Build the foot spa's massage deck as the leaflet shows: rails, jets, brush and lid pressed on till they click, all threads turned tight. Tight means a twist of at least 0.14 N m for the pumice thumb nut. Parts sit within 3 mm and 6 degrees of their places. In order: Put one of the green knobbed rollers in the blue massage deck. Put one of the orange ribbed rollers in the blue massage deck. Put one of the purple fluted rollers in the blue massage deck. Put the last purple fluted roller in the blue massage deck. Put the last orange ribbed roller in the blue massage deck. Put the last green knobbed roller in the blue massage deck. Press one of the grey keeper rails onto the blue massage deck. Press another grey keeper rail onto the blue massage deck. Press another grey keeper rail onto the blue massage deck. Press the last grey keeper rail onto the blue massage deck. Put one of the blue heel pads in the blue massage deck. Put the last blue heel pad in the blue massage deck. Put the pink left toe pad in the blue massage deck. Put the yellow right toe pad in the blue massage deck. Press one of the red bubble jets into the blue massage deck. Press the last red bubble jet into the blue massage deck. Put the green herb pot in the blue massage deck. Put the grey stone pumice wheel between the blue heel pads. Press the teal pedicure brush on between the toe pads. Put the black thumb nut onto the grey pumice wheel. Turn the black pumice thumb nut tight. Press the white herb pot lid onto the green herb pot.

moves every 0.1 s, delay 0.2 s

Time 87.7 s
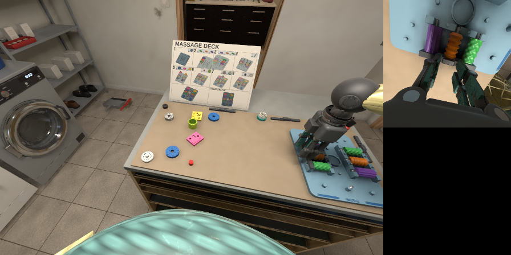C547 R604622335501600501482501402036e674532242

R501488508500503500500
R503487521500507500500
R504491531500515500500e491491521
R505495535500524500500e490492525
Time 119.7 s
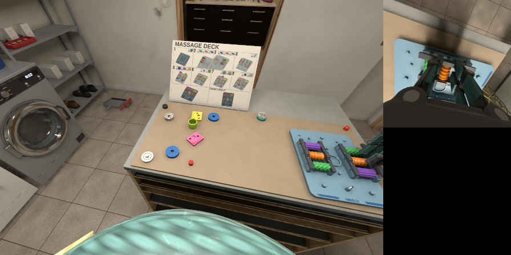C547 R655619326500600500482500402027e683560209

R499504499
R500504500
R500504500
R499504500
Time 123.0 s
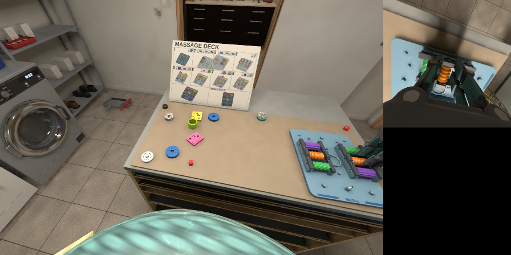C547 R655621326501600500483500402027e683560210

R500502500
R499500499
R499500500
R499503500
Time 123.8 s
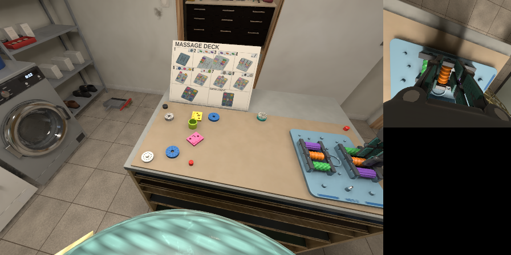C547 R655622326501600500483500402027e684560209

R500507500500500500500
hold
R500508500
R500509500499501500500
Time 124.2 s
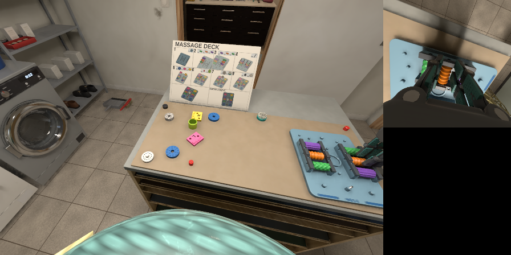C547 R656623326501600500483500402027e684560210

R500509499
R500500501500500500500
hold
hold
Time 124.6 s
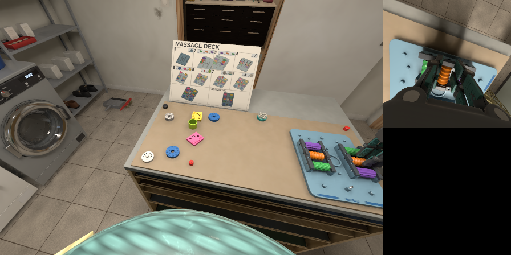C547 R655623326502600499482500402027e684560210

hold
hold
R500499500
R500498500
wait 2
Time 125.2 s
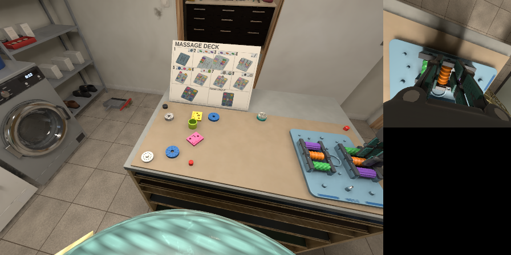C547 R655623326502600499482500402027e683560210

R499499500
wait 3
R499499500500500500510
R499499500500500500509
hold
hold
R500498500
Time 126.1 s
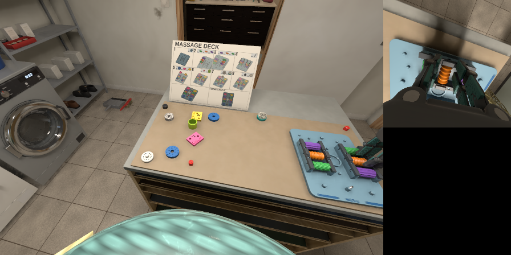C547 R655622326502600499483500402036e683560210

R500492500
R494487503
R481486510
R467489517500499500500
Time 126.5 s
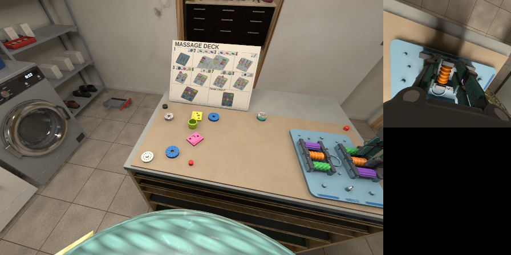C547 R655621326501600499482500402036e683559210

R454494524500498500500
R447498527500497500500e494479544
R443499528500497501500e492480548
R443501528501496501500e489481550
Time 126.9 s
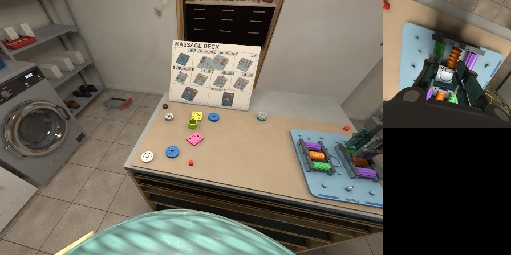C547 R643617333502600499484500401036e682552220

R443501529501496501500e486480551
R443501528500496501500e483481552
R443500529500496501500e480483554
R443500529501497501500e478486553
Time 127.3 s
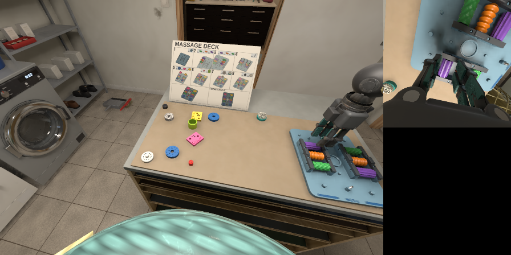C547 R618617345501600500489500401036e677542243

R443501528501497501500e475487552
R443501528501496501500e472488552
R443501529501496501500e470490551
R443501529501496501500e467492550
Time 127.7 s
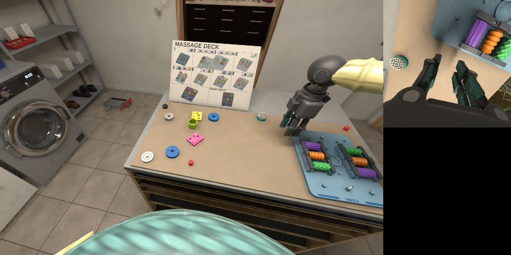C547 R593617357501600500494500400036e667535266

R443501528500496501500e465494548
R444501528500496501500e463496546
R444500529501496501500e461498545
R444501529501497501500e460500543
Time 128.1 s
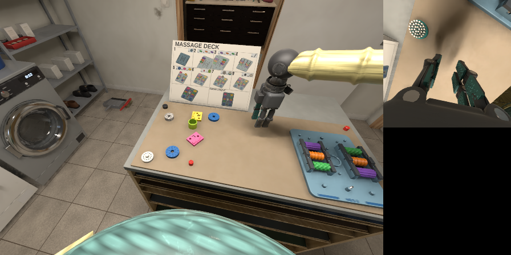C547 R569618370501600499500499400036e652531289

R444501528501497501500e459501540
R448502526501497501500e459502536
R454503523501498501500e463503531
R462504520e469505525
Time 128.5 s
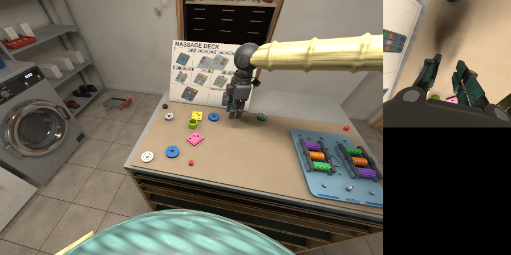C547 R544618382500600500505500400036e634530308

R471507516501499501500e476506519
R481510510e484507513
R492509505e493505507
R499507501e499505503
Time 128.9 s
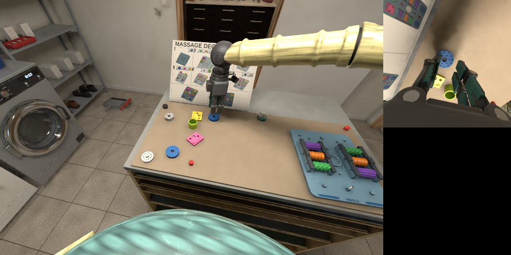C547 R528620391500600500508500400036e620532320

Re501502500
R500501500500500500500
hold
hold
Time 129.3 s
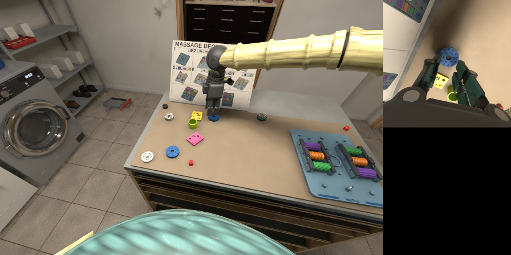C547 R525623392499600500508500400036e618534322

hold
hold
R501501500500497500534
R503502500500493500500
R506503500500486499500
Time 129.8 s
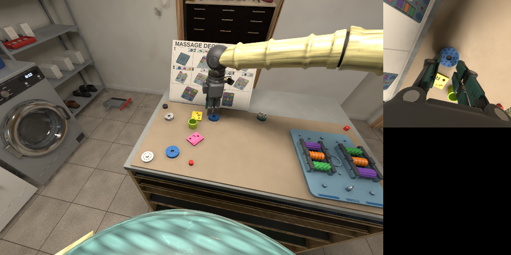C547 R525623392499600500508500400036e618534322

R507505500500481499500e506508500
R506511499500486500500e507512501
R506517500500493500500e505510501
R504517500e502509502
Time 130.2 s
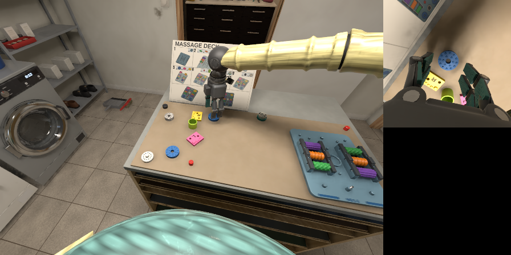C547 R528625392500600500527500404070e620536322

R501513500e502508502
R499509500
R500506500
hold
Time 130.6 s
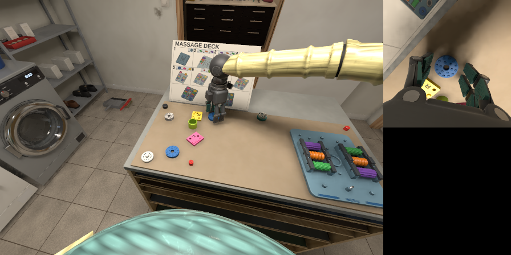C547 R529631392500600500533500406070e621540322

hold
hold
R499500500
hold
hold
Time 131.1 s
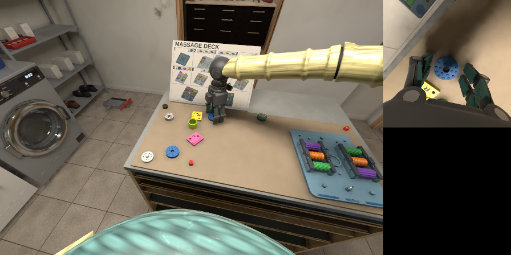C547 R529633392500600500533500406070e621541323

hold
R500499500500500500474
hold
hold
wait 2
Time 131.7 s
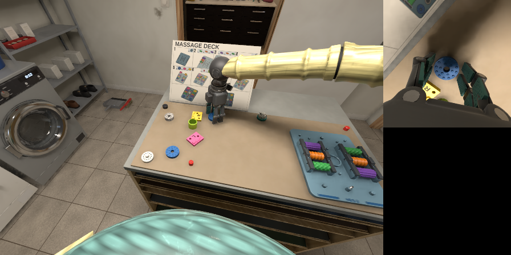C547 R529633392500600500533500406049e621541323

hold
R500497500500500500494
R500492500
R501483498
R503473496e505488492
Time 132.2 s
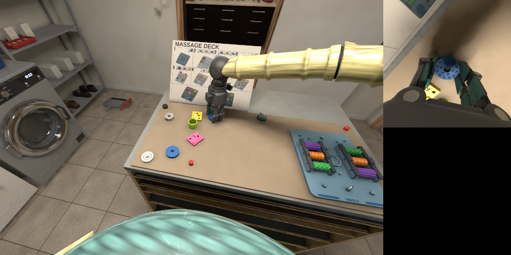C547 R529633392500600500533500406049e621541323

R512469486500499500500e515486484
R526474472500496500500e529485473
R537482462500493500500e539490465
R541491457499489500500e543496461
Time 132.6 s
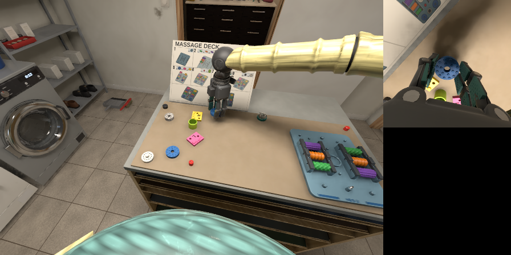C547 R532622389500600500534500406049e624535318

R542497455499487499500e544501459
R542499456499486499500e543504457
R542499455499486499500e541505455
R543499455499486500500e539508452
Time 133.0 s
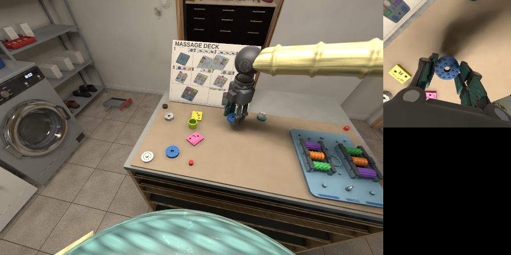C547 R549617371500600501547501412049e643533301

R543499455499486500500e538509448
R542500455499486499500e536511446
R542499455499486499500e533513444
R542499455498486499500e531515441
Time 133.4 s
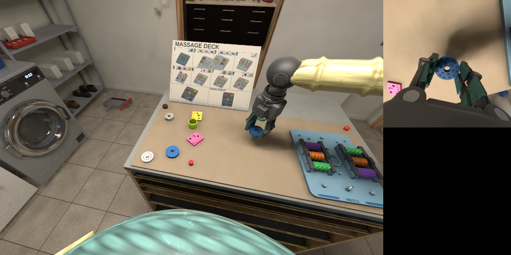C547 R567617352499600501565501424049e661536279

R543499455499486499500e528519438
R543499455499486499500
R542500455499486499500
R540500457499487499500
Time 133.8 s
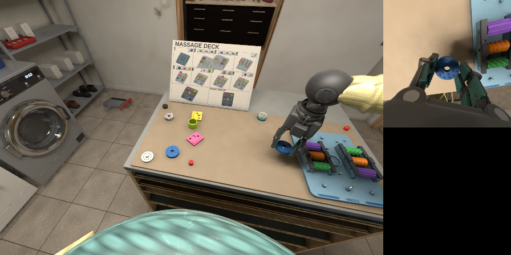C547 R585616332500600501580501439049e675543253

R537503460499491499500e512529439
R532507465499495499500
R524513474
R514518486499499500500
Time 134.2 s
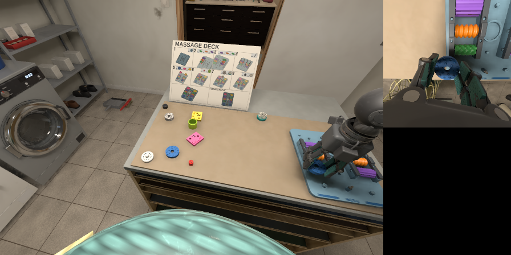C547 R603616314500600501589501455049e683554223

R506518494
R502513498
R500507499
hold
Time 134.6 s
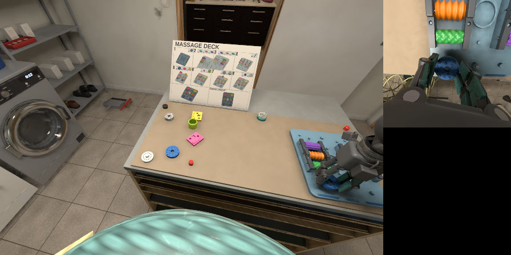C547 R610623306499600500590501457049e684562211

hold
hold
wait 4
R500501500
R501503500
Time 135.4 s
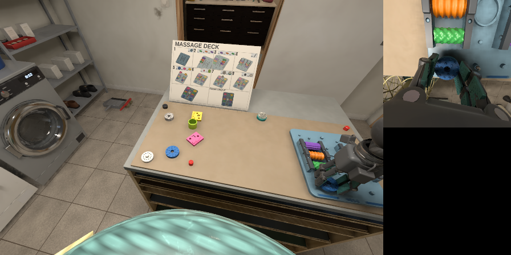C547 R610625306499600500590501457049e684562211

R501504500
R500504500
R499503500
R499503500
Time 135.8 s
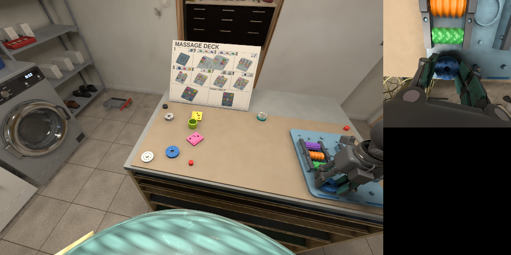C547 R611627306499600500590501457049e684563211

R499504500
R500504500
R500504500
R499504500
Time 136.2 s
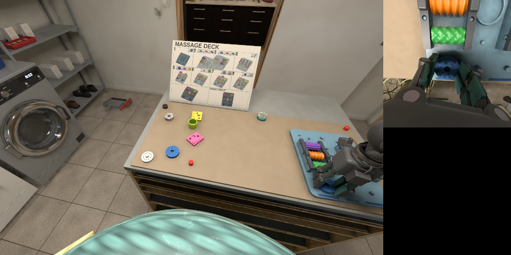C547 R610628306499600500590501457049e684563211

R499503500
hold
hold
R500500500
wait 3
R499500500500500500512
hold
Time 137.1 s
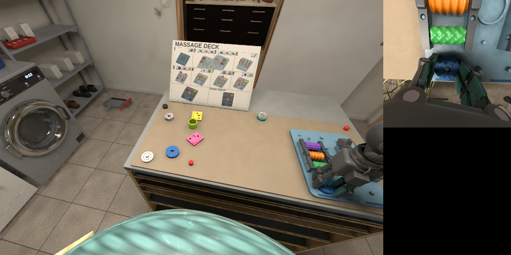C547 R611629306499600500590501457049e684563211

hold
hold
R500498500
R500494500
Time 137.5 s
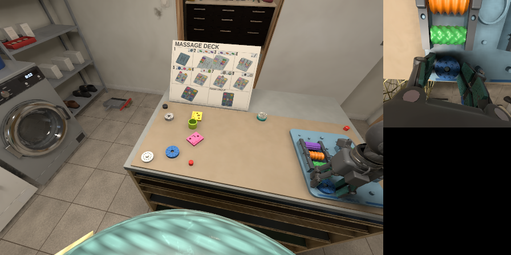C547 R610630306499600500590501457061e684563211

R498487501500500499500
R493477502
R482473504
R465478509
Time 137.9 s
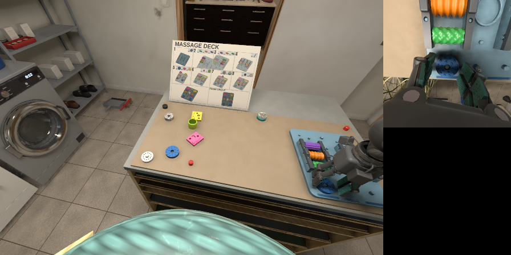C547 R610625306500600500590500457061e684562211

R450486513e493469553
R442494515e488469564
R441499515e484470566
R441501515e480472567
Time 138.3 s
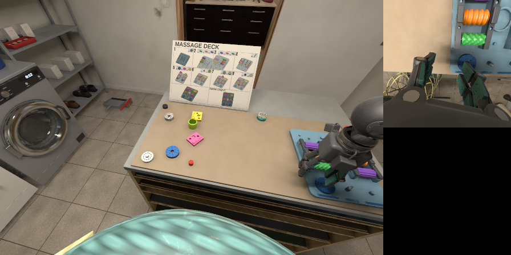C547 R593617310501600500590499457061e682552225

R440501515e474473568
R440501515e469475567
R440502514e465479565
R441501514500499502500e461482562
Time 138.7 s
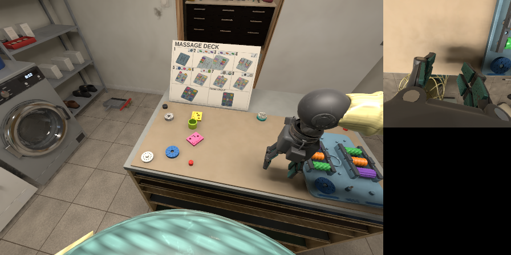C547 R568617317501600500590499457061e672538256

R441501515e458484559
R440501515e454486557
R440501515e450490554
R440501515e449491550
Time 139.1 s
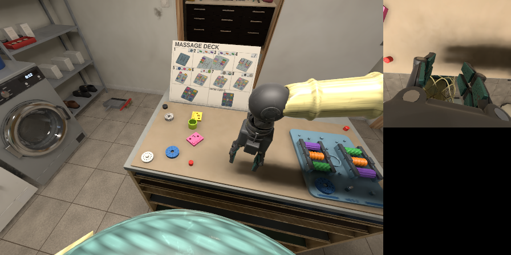C547 R539618324501600500590499457061e649527291

R441501515e447494546
R441501515e447495542
R441501515e448496537
R442501514e447500534
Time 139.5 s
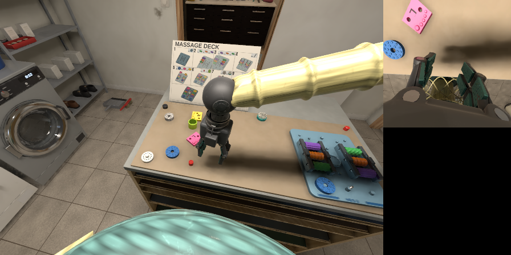C547 R516618329501600500590499457061e631524307

R447502513e451501528
R453503512e457502523
R462505510e464504518
R472508508e473505514
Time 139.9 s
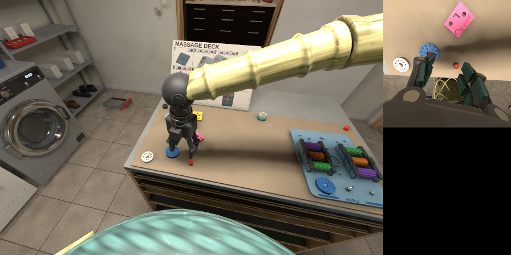C547 R490619336501600500590499457061e603523324

R481510506
R491510503
R498507501
R501503500
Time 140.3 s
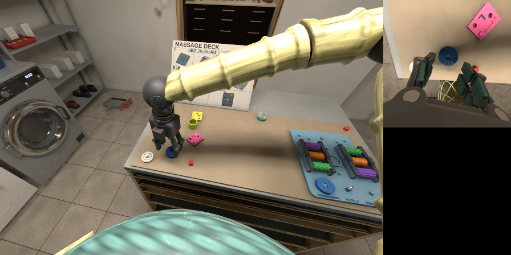C547 R481623338501600500590499457061e595525328

hold
hold
hold
hold
R501503501500500500509
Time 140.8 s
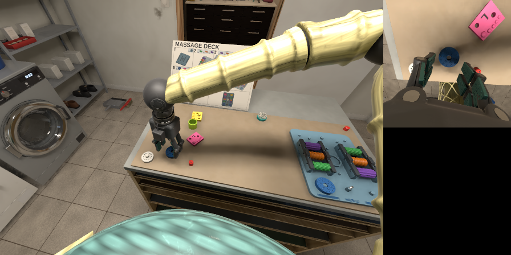C547 R482624338500600500590500457061e594526329

R502507503
R503512506
R504516508e503511504
R504516506e503512504
R502513503e501510504
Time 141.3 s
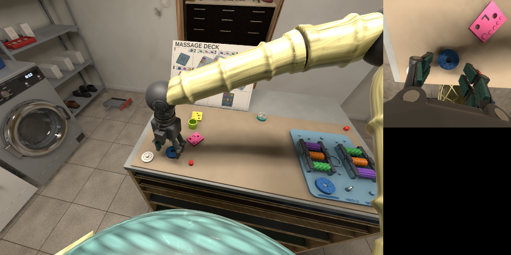C547 R483628340500600500590500457070e595529330

R500509501e500505503
R500506501e499501501
hold
hold
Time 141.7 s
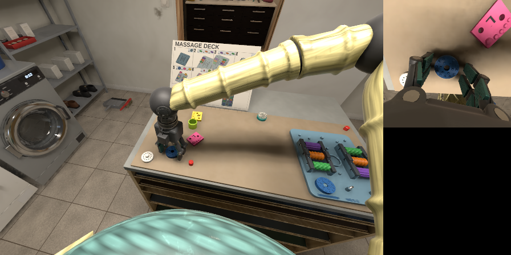C547 R483633341500600500590500457070e595531331

hold
hold
hold
R500500500500500500474
hold
